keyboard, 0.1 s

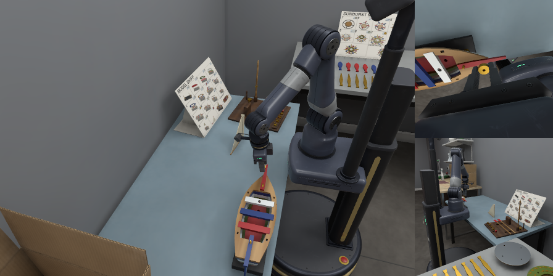R 181 857 850, 16 99 6, 16 -8 98, 24. Base. Camera 1788, -3 64 77, 100 4 0

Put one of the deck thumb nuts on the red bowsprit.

> a2 f2 s16 k1 q6 l1 x24
